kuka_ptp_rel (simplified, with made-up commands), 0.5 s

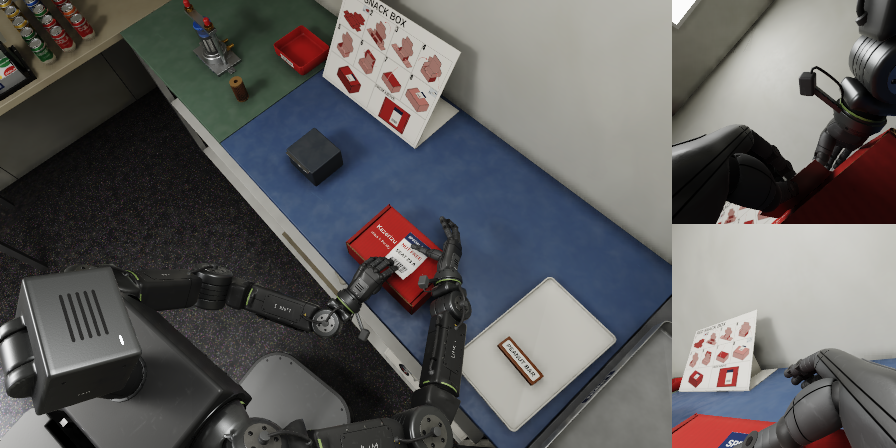R joints 42 39 -62 66 5 16 108, 651 -165 938, 30 85 -44, 93 -16 33, 81, tips 28 -8 104, 18 89 104, 4 89 106, -10 90 102, -24 88 86. L joints 29 -1 -76 76 -75 -63 100, 523 -140 946, 87 -15 -47, -47 8 -88, 0, tips 13 -36 104, 18 -45 105, 3 -45 105, -10 -43 102, -23 -43 91. Torso joints 801. Base. Camera 223 -360 1979, 27 35 -90, 61 -78 -12

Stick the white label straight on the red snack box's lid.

R: PTP_REL {A1 0.06, A2 -0.03, A3 -0.06, A4 -0.16, A5 0.00, A6 0.11, A7 0.06}
R: SET_thumb({thumb_x -11.0, thumb_y -1.9, thumb_z -2.4})
L: PTP_REL {A1 0.04, A2 -0.07, A3 0.01, A4 -0.13, A5 0.02, A6 0.03, A7 0.02}
L: GRIP(0.1)
L: SET_thumb({thumb_x 0.3, thumb_y -0.7, thumb_z -1.2})
L: SET_index({index_x 0.3, index_y -1.1, index_z 0.4})
